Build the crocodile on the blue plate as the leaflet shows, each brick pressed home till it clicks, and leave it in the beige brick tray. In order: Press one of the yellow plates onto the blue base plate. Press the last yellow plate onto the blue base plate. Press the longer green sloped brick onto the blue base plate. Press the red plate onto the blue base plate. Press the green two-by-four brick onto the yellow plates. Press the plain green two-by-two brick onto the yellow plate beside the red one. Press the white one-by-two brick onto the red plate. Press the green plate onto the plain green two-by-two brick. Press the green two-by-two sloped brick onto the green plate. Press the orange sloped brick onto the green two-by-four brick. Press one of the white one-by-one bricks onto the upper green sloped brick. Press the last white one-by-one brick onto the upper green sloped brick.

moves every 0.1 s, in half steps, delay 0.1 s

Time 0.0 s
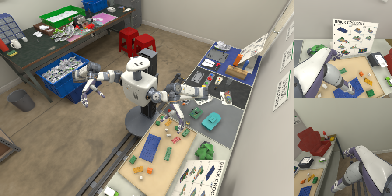C550 R418683396550562439425496434096t515488623i521606624m504606625r487607622l472604602e360707478 L535697359449567447418481555096t515512623i521394624m504394625r487393622l472396602e600707431

hold
R500498500 L500498500
R500494500e500494500 L500494500e500494500
R500486500e500486500 L500486500e500486500
R500478500e500478500 L500478500e500478500
R500472500e500470500 L500472500e500470500
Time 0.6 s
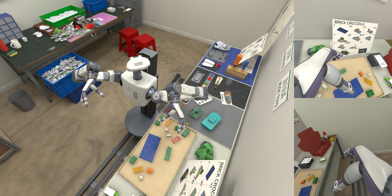C550 R418682396550562439425496434096t515488623i521606624m504606625r487607622l472604602e360706478 L535696359449567447418481555096t515512623i521394624m504394625r487393622l472396602e600705431

R500464500e500464500 L500464500e500464500
R500458500e500458500 L500456500e500458500
R500450500e502452498 L500450500e498452500
R500444500e502448498 L500444500e498446502
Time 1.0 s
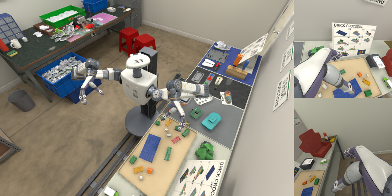C550 R418675396550562439425496434096t515488623i521606624m504606625r487607622l472604602e360699478 L535689359449567447418481555096t515512623i521394624m504394625r487393622l472396602e599699431

R500444500e502446498 L500444500e498446502
R500448500e502448500 L500446500e500448502
R500452500e500452500 L500454500e500454500
R500454500e500454500 L500454500e500454500
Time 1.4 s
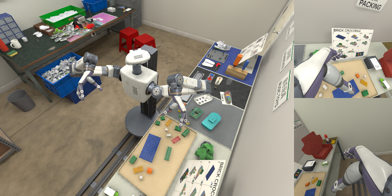C550 R418665396550562439425496434096t515488623i521606624m504606625r487607622l472604602e360690478 L535679359449567447418481555096t515512623i521394624m504394625r487393622l472396602e599689431

R500454500e500454500 L500456500e500456500
R500456500e500456500 L500456500e500456500
R500454500e500454500 L500454500e500456500
R500456500e500456500 L500456500e500456500
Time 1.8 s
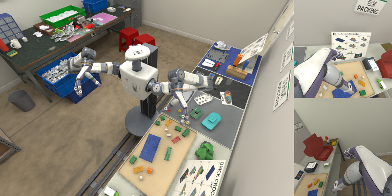C550 R418656396550562439425496434096t515488623i521606624m504606625r487607622l472604602e360681478 L535670359449567447418481555096t515512623i521394624m504394625r487393622l472396602e599680431

R500456500e500456500 L500456500e500456500
R500458500e500456500 L500458500e500456500
R500456500e500456500 L500456500e500456500
R500456500e500456500 L500456500e500456500
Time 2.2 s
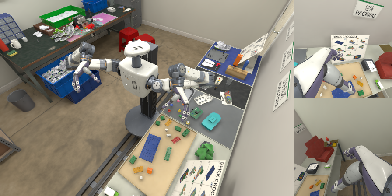C550 R418648396550562439425496434096t515488623i521606624m504606625r487607622l472604602e360672478 L535662359449567447418481555096t515512623i521394624m504394625r487393622l472396602e599672431

R500454500e500456500 L500454500e500456500
R500456500e500456500 L500456500e500456500
R500454500e500454500 L500454500e500456500
R500458500e498456500 L500458500e502458498
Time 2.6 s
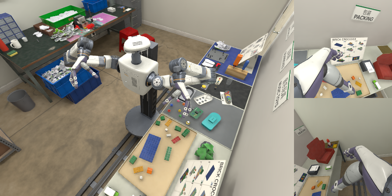C550 R418639396550562439425496434096t515488623i521606624m504606625r487607622l472604602e360664478 L535653359449567447418481555096t515512623i521394624m504394625r487393622l472396602e599663431

R500456500e498454500 L500454500e500454498
R500450500e500450500 L500450500e500450500
R500450500e500450500 L500450500e500450502
R500452500e500452500 L500452500e500452500
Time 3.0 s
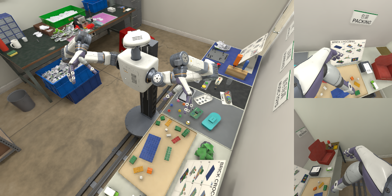C550 R418630396550562439425496434096t515488623i521606624m504606625r487607622l472604602e360655478 L535644359449567447418481555096t515512623i521394624m504394625r487393622l472396602e599655431

R500456500e500454500 L500456500e500456500
R500456500e500454500 L500456500e500456500
R500452500e500454500 L500454500e500454500
R500452500e500454500 L500454500e500454500
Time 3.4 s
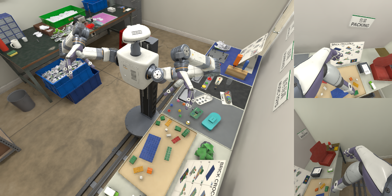C550 R418622396550562439425496434096t515488623i521606624m504606625r487607622l472604602e360646478 L535636359449567447418481555096t515512623i521394624m504394625r487393622l472396602e599646431

R500454500e500454500 L500454500e500454500
R500456500e500454500 L500454500e500454500
R500452500e500452500 L500452500e500452500
R500452500e500452500 L500452500e500452500
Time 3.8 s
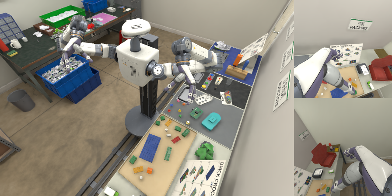C550 R418613396550562439425496434096t515488623i521606624m504606625r487607622l472604602e360638478 L535627359449567447418481555096t515512623i521394624m504394625r487393622l472396602e599637431

R500452500e500452500 L500452500e500452500
R500454500e500454500 L500454500e500454500
R500456500e500454500 L500456500e500456500
R500456500e500456500 L500456500e500456500
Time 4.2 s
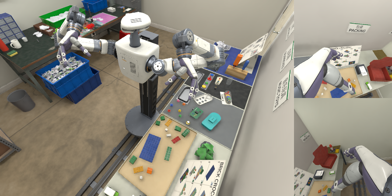C550 R418604396550562439425496434096t515488623i521606624m504606625r487607622l472604602e360629478 L535618359449567447418481555096t515512623i521394624m504394625r487393622l472396602e599628431

R500454500e500454500 L500454500e500454500
R500452500e500454500 L500452500e500454500
R500456500e500456500 L500456500e500456500
R502456500e500456500 L500456500e500456500
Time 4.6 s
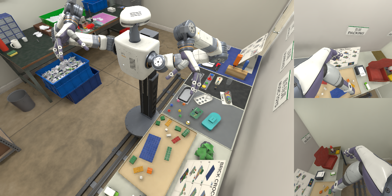C550 R418595396550562439425496434096t515488623i521606624m504606625r487607622l472604602e360620478 L535609359449567447418481555096t515512623i521394624m504394625r487393622l472396602e599619431

R500458500e500456500 L500458500e500456500
R500458500e498456500 L500458500e502458498
R500466500e496460501 L500466500e505464497
R500472500e496468501 L500472500e503470496
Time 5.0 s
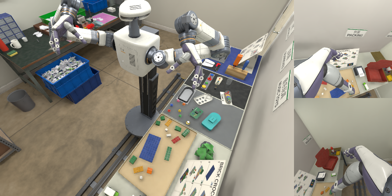C550 R418587396550562439425496434096t515488623i521606624m504606625r487607622l472604602e360612478 L535601359449567447418481555096t515512623i521394624m504394625r487393622l472396602e599611431

R500482500e498478502 L500482500e500478498
R500488500 L500488500
hold
hold
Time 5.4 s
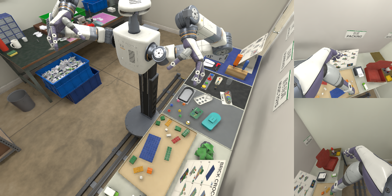C550 R418583396550562439425496434096t515488623i521606624m504606625r487607622l472604602e360607478 L535597359449567447418481555096t515512623i521394624m504394625r487393622l472396602e600607430

hold
hold
B501500503
R500500500 B503500508
B507500515
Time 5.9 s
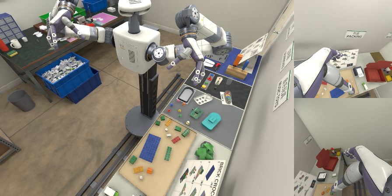C550 R419583395550562440425496434096t515488623i521606624m504606625r487607622l472604602e360607478 L535597359449567447418481555096t515512623i521394624m504394625r487393622l472396602e600607431

B510500522
B513500530
B516500537
B520499544
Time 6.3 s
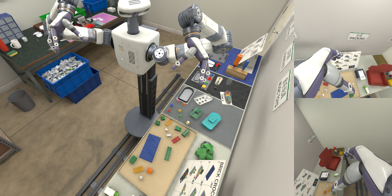C550 R422583389553562442429496430096t515488623i521606624m504606625r487607622l472604602e359607467 L541597359452567444415481550096t515512623i521394624m504394625r487393622l472396602e601607435

B523498550
B526497555
B530495561
B533493565
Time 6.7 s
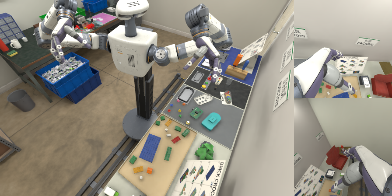C550 R433583374561562451440496420096t515488623i521606624m504606625r487607622l472604602e359607443 L554597361460567437409481537096t515512623i521394624m504394625r487393622l472396602e603607444

B537492571
B539489576
B541485579
B543482583
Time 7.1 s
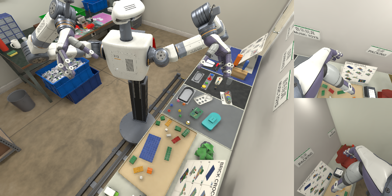C550 R447583354569562464456496410096t515488623i521606624m504606625r487607622l472604602e361607407 L569597365473567431404481519096t515512623i521394624m504394625r487393622l472396602e600607457

B544480585
B543476586
B544472589
B543469590
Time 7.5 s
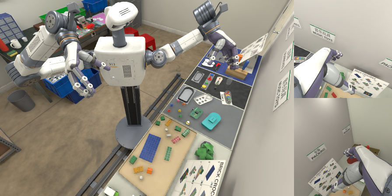C550 R465583335576562481479496402096t515488623i521606624m504606625r487607622l472604602e369607367 L580597376490567426402481495096t515512623i521394624m504394625r487393622l472396602e589607472

B541466589
B538463588
B536461589
B532461588
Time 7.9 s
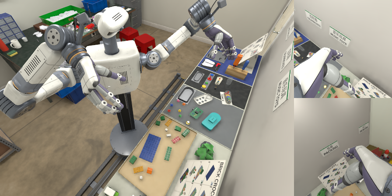C550 R483583322578562501505496400096t515488623i521606624m504606625r487607622l472604602e382607329 L585597390509567426406481471096t515512623i521394624m504394625r487393622l472396602e569607486

B528461586
B524461582
B521461579
B517463574
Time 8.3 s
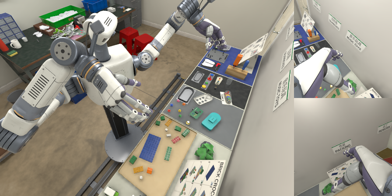C550 R499583318576562520529496404096t515488623i521606624m504606625r487607622l472604602e400607299 L581597409527567431417481448096t515512623i521394624m504394625r487393622l472396602e542607498

B514466570
B511468567
B508470562
B506473556
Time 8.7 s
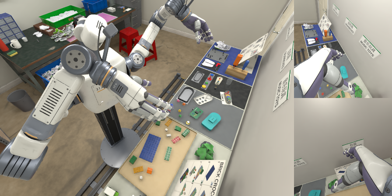C550 R510583320570562535548496412096t515488623i521606624m504606625r487607622l472604602e417607281 L571597426541567438429481432096t515512623i521394624m504394625r487393622l472396602e515607505

B505477549
B503481543
B501483537
B501487530
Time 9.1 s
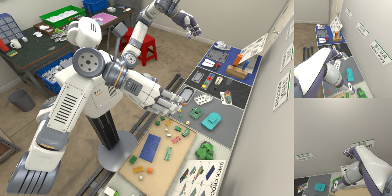C550 R516583325564562545560496420096t515488623i521606624m504606625r487607622l472604602e430607273 L561597438550567445439481423096t515512623i521394624m504394625r487393622l472396602e494607508

B501490523
B500493516
B500496509
hold
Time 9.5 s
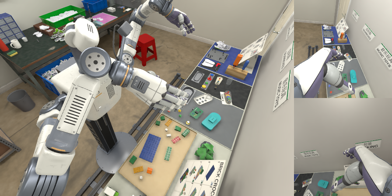C550 R519583328561562550566496425096t515488623i521606624m504606625r487607622l472604602e436607270 L556597445553567449445481419096t515512623i521394624m504394625r487393622l472396602e484607510

hold
hold
hold
hold
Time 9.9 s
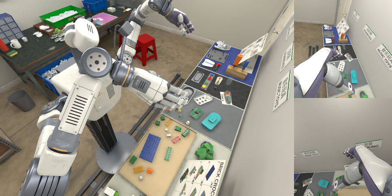C550 R519583329560562550566496425096t515488623i521606624m504606625r487607622l472604602e437607270 L556597445554567449446481418096t515512623i521394624m504394625r487393622l472396602e483607510

hold
Lm500501500
Li498500500m500515500r500508501l500501501
Li496500500m500547485r500538496l502520507
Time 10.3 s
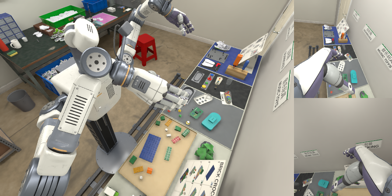C550 R519583329560562550566496425096t515488623i521606624m504606625r487607622l472604602e437607270 L555597445554567449446481418096t515512623i521394624m504394625r487393622l472396602e483607510

Li495500500m501555465r502563471l505552498
Lm502543453r502555450l507563471
Li498500500m502519463r502528451l505543452
Lr501505472l502514460
